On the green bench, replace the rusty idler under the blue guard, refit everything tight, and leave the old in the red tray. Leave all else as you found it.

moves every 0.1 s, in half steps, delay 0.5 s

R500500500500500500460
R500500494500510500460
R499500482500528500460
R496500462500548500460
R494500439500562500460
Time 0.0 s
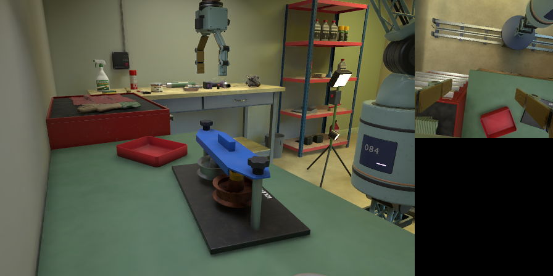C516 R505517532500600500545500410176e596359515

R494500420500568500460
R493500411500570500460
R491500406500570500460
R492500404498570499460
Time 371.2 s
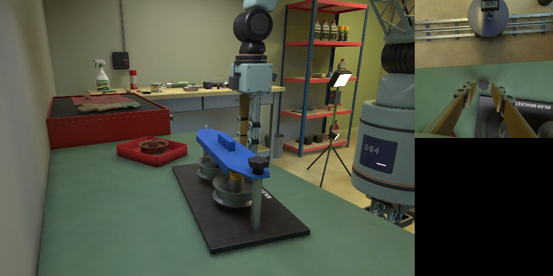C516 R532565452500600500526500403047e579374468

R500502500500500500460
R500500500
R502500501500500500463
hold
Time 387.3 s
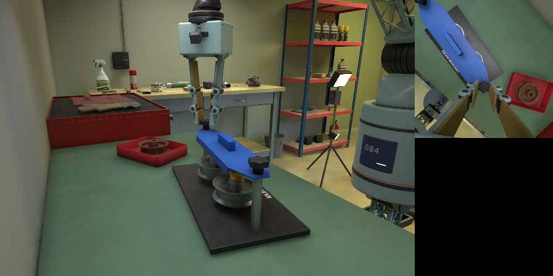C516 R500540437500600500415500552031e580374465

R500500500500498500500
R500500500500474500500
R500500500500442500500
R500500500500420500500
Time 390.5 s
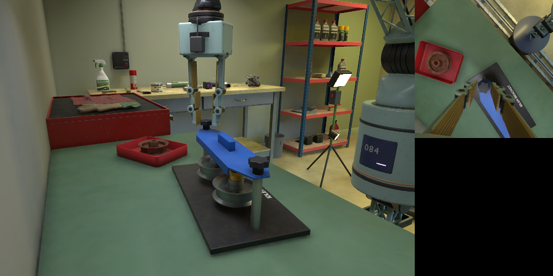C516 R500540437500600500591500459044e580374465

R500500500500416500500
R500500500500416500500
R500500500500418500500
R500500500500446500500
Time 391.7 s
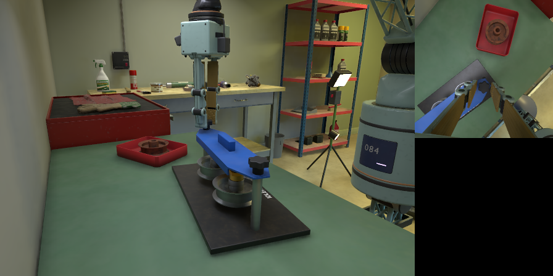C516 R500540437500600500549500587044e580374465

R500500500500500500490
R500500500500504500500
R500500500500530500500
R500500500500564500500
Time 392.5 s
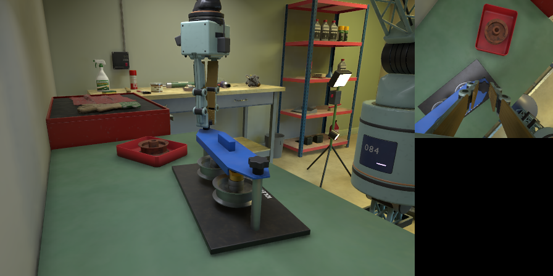C516 R500540437500600500552500585031e580374465

R500500500500586500500
R500500500500584500500
R500500500500584500500
R500500500500584500500
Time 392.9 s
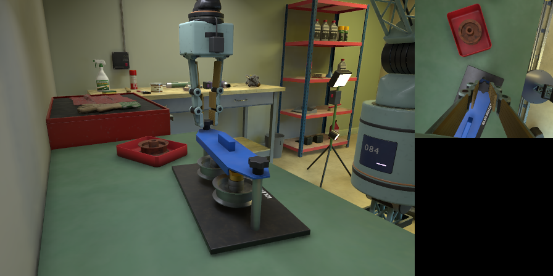C516 R500540437500600500590500543031e580374465

R500500500500584500500
R500500500500584500500
R500500500500586500500
R500500500500586500500
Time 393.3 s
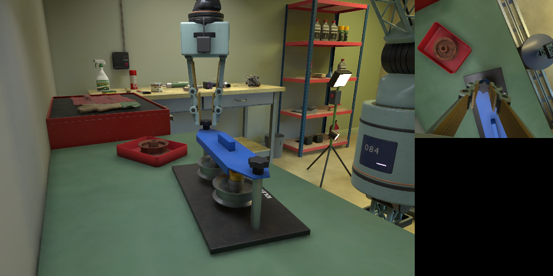C516 R500540437500600500598500482031e580374465

R500500500500584500500
R500500500500584500500
R500500500500584500500
R500500500500584500500
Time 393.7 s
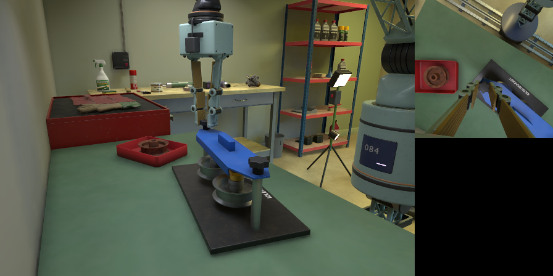C516 R500540437500600500570500428031e580374465

R500500500500584500500
R500500500500586500500
R500500500500586500500
R500500500500586500500
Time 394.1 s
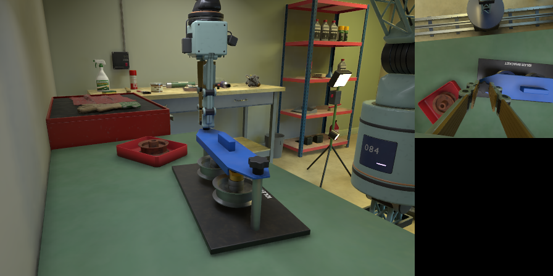C516 R500540437500600500523500403031e580374465

R500500500500584500500
R500500500500584500500
R500500500500584500500
R500500500500584500500
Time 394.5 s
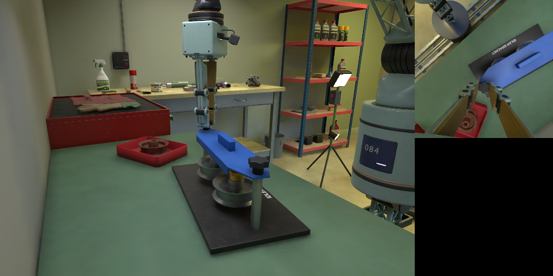C516 R500540437500600500455500411031e580374465

R500500500500586500500
R500500500500586500500
R500500500500586500500
R500500500500584500500
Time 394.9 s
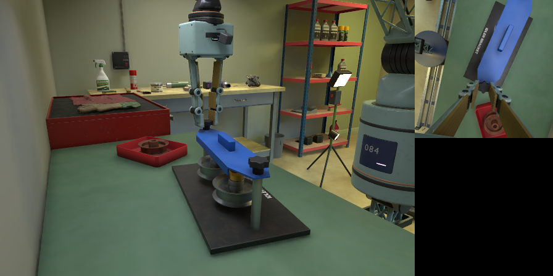C516 R500540437500600500412500453031e580374465

R500500500500584500500
R500500500500584500500
R500500500500586500500
R500500500500578500513
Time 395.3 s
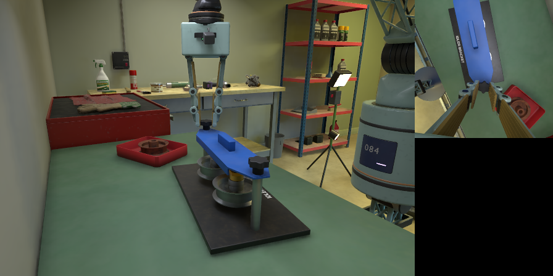C516 R500540437500600500401500514031e580374465

R500500500500546500500
R500500500500516500500
R500498500
R500498500500490500500
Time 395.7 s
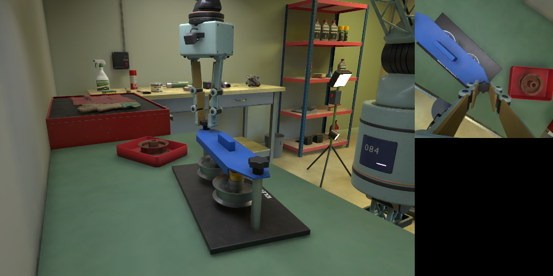C516 R500540437500600500427500569031e580374465

R500500500500462500500
R500500500500432500500
R500500500500416500500
R500500500500414500500
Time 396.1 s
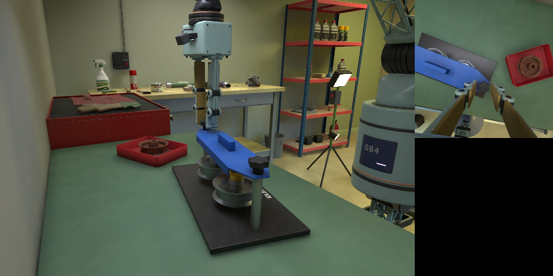C516 R500540437500600500450500587044e580374465

R500500500500414500500
R500500500500416500500
R500500500500416500500
R500500500500416500500
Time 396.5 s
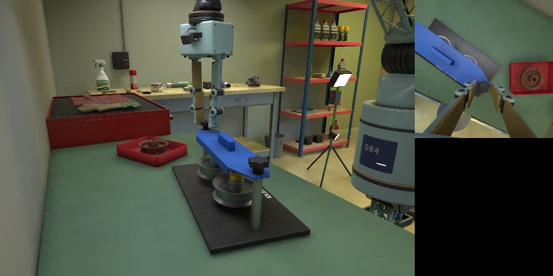C516 R500540437500600500424500565044e580374465

R500500500500416500500
R500500500500416500500
R500500500500414500500
R500500500500414500500
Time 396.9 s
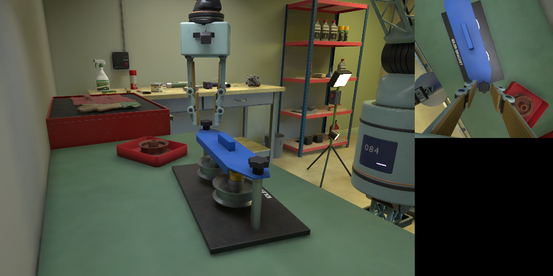C516 R500540437500600500400500509044e580374465

R500500500500416500500
R500500500500416500500
R500500500500416500500
R500500500500416500500
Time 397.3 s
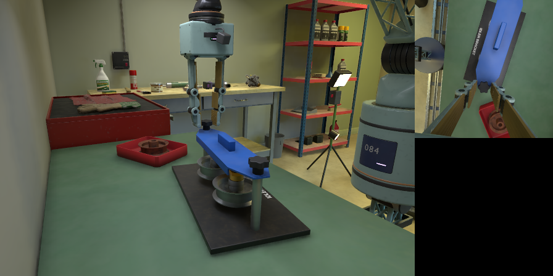C516 R500540437500600500414500450044e580374465

R500500500500416500500
R500500500502416501500
R500500500502416501500
R500500500500416500500
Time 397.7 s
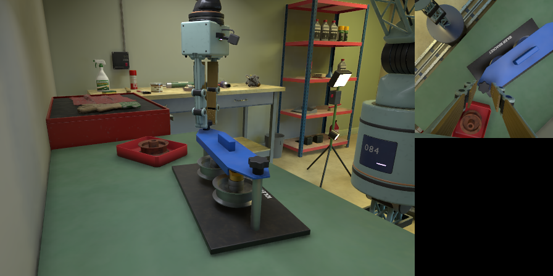C516 R500540437500600500459500409044e580374465

R500500500500414500500
R500500500500416500500
R501500498500416500500
R500500500500416500500
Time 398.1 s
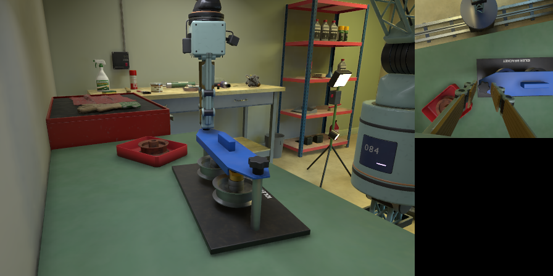C516 R500540437500600500512500401044e580374465

R500500500500414500500
R500500500500414500500
R500500500500416500500
R500500500500416500500
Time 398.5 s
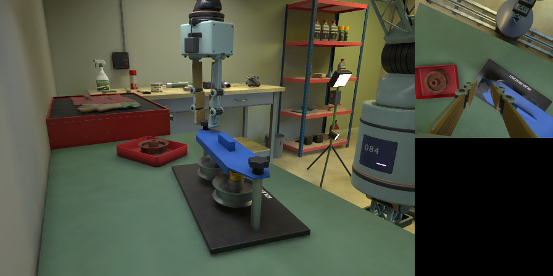C516 R500540437500600500573500431044e580374465

R500500500500416500500
R500500500500416500500
R500500500500416500500
R500500500500416500500
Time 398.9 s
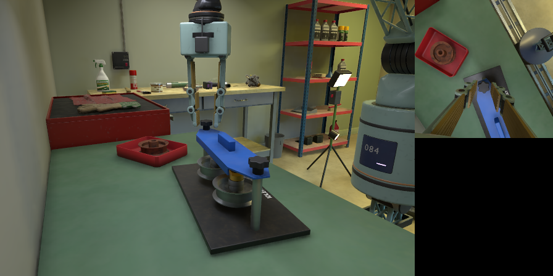C516 R500540437500600500599500487044e580374465

R500500500500416500500
R500500500500428500500
R500500500500460500500
R500500500500488500500
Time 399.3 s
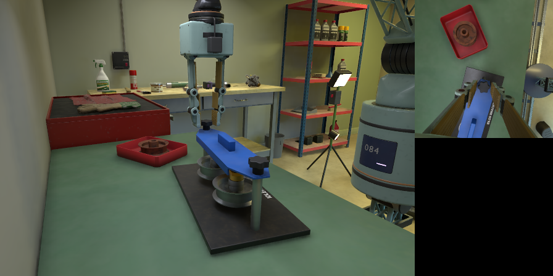C516 R500540437500600500588500547044e580374465

hold
hold
R500500500500500500460
R500500500500500500460
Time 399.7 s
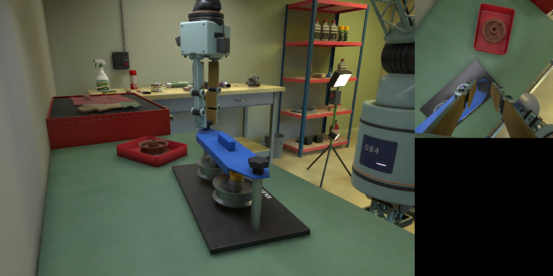C516 R500540437500600500554500584044e580374465

R500500500500500500460
R500500500500500500460
hold
hold
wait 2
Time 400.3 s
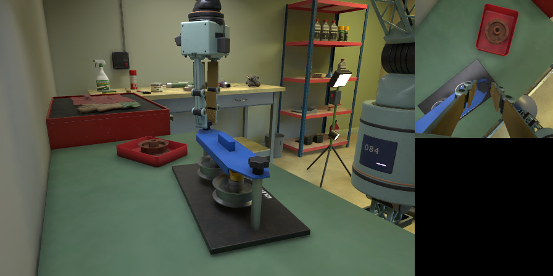C516 R500540437500600500549500587040e580374465

R500500500500514500500
R500500500500546500500
R500500500500572500500
R500500500500584500500
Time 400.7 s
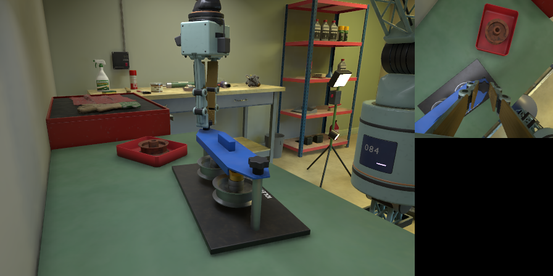C516 R500540437500600500549500587031e580374465

R500500500500586500500
R500500500500586500500
R500500500500584500500
R500500500500582500500
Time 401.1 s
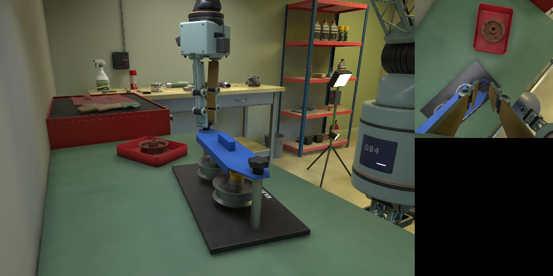C516 R500540437500600500561500579031e580374465

R500500500500582500500
R500500500500582500500
R500500500500582500500
R500500500500582500500
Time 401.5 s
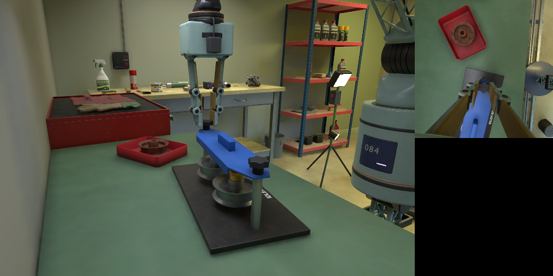C516 R500540437500600500596500529031e580374465

R500500500500582500500
R500500500500582500500
R500500500500584500500
R500500500500584500500
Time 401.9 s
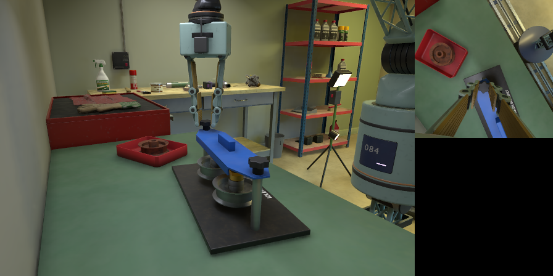C516 R500540437500600500595500470031e580374465

R500500500500582500500
R500500500500582500500
R500500500500582500500
R500500500500584500500
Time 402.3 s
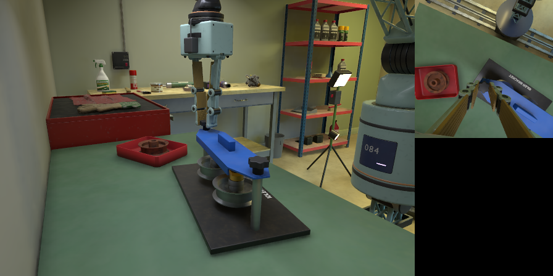C516 R500540437500600500567500426031e580374465

R500500500500582500500
R500500500500582500500
R500500500500582500500
R500500500500582500500
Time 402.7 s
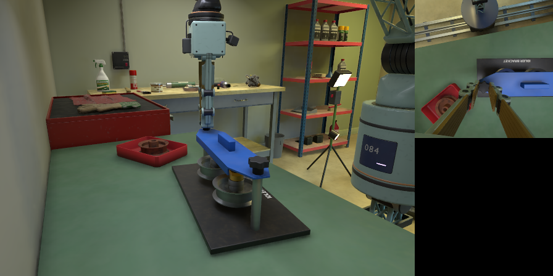C516 R500540437500600500513500401031e580374465

R500500500500582500500
R500500500500584500500
R500500500500584500500
R500500500500586500500
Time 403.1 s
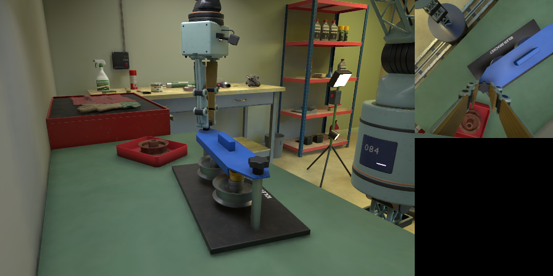C516 R500540437500600500455500411031e580374465

R500500500500586500500
R500500500500590500500
R500500500500592500500
R500500500500578500500
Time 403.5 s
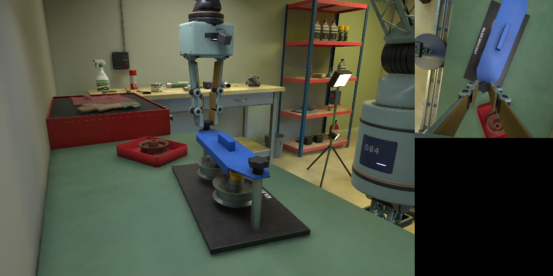C516 R500540437500600500409500458031e580374465

R500500500500546500500
hold
hold
R500500500500514500513
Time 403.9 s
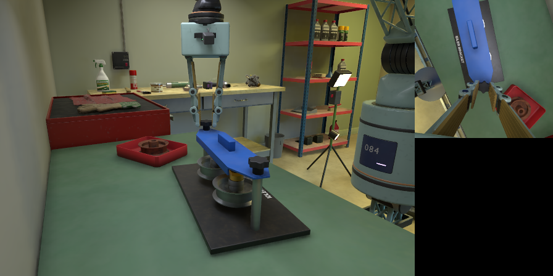C516 R500540437500600500401500515031e580374465

hold
hold
hold
hold
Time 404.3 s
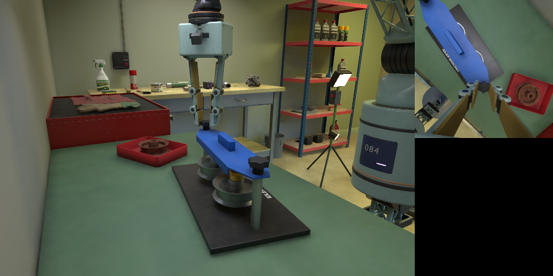C516 R500540437500600500410500543031e580374465

R500496500
R500490500
R500480500
R500470500500498500540
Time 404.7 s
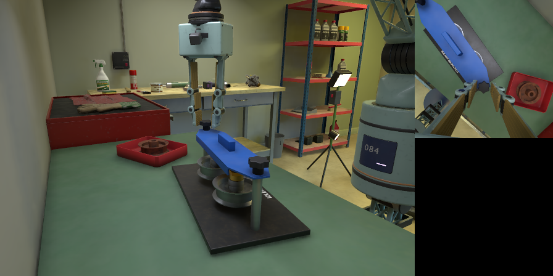C516 R500540437500600500411500547044e580374465

R502456501500488500540
R504442502500476500540
R509428504500458500540
R516418509500446500532
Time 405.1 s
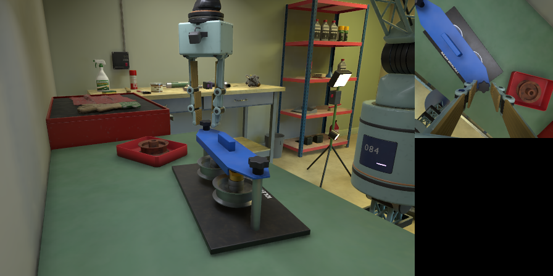C516 R500539437500600500413500548044e581373465

R533424515501440498500
R545434523501438498500
R552458526501438498500
R554480526501440498500
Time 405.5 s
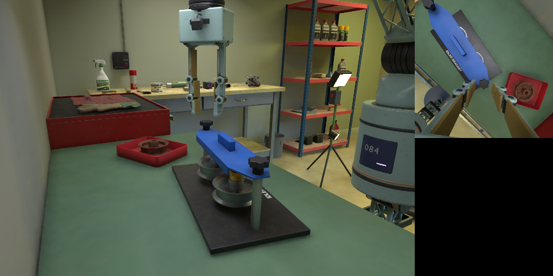C516 R500531437500600500409500541058e585369467

R543498522502450496500
R527504513502464496500
R510506506501482498500
R504504502501494498500
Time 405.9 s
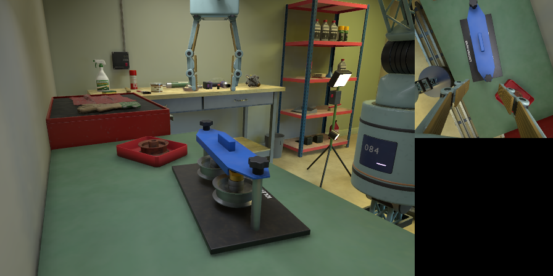C516 R506515440499600500400499500090e597361471

hold
hold
hold
hold
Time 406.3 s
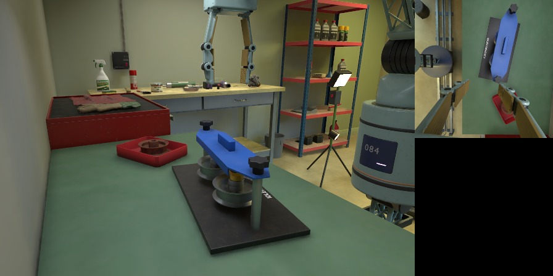C516 R515513445499600500407499464090e604356475

R500500500
hold
hold
hold
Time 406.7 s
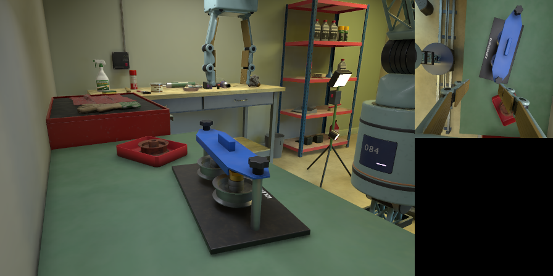C516 R516513445500600500408500461090e604356475

hold
hold
hold
hold
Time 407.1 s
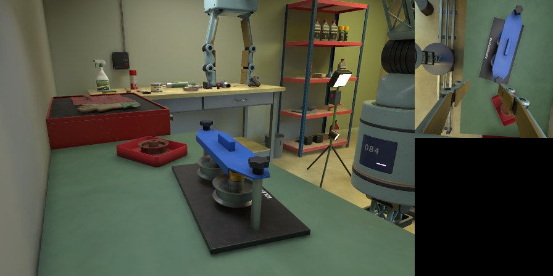C516 R516513445500600500408500461090e604356475

hold
hold
hold
hold
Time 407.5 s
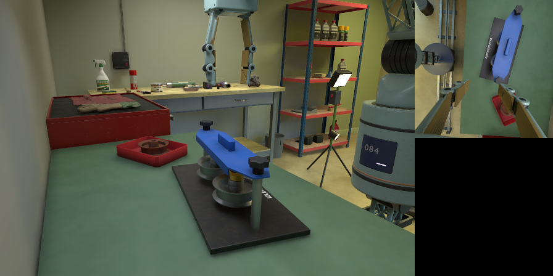C516 R516513445500600500408500461090e604356475

done
